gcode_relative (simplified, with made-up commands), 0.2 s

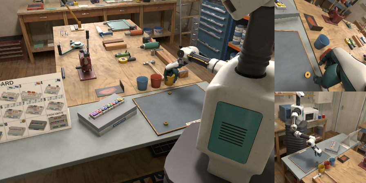R 446 -625 114, 0 0 -100, 100 4 0, 19, tips 15 23 125, 15 71 125, 6 43 75, -10 40 66, -22 39 60. Base. Camera -37 539 812, 45 -72 -53, -85 -53 -1

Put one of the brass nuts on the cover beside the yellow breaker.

G91 G1 X-0.2 Y-0.4 Z-7.8 A0.0 B0.0 C0.0 S19.3
